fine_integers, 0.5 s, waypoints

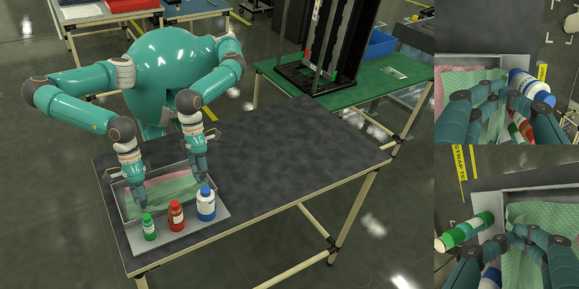R 594 -360 68, 35 -3 -94, -93 9 -35, 0, tips 0 4 142, 12 17 144, -12 15 146. L 615 -177 105, 34 -3 -94, 94 -9 34, 0, tips 0 -3 143, 12 -10 144, -12 -1 146. Base. Camera 1188 -483 798, -64 40 -66, 52 85 1
59362,-35978,6782,-19345,21243,-3870,0,0,440,14218,1152,1734,14417,-1151,1500,14627,61483,-17732,10501,21265,19242,3436,0,0,-344,14282,1152,-1032,14448,-1151,-127,14648,0,0,0

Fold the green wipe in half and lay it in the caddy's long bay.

58961,-35930,6046,-19347,21239,-3846,0,0,1287,13719,1151,1516,14337,-1152,308,14205,61325,-17681,9218,21242,19221,3452,36,0,-1328,13705,1151,-608,14299,-1151,1025,14114,-4,5,5
